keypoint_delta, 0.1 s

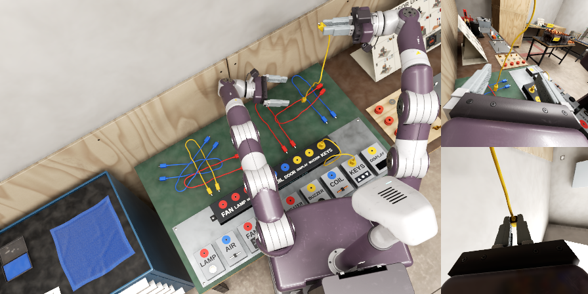R 208 929 766, -100 0 1, -1 1 -100, 15. L 98 1283 770, 98 21 0, 0 0 -100, 94. Base. Camera 1554, -11 91 39, 99 12 0

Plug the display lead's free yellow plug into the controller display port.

R500501501499500485499500515 L499500500 B500500500
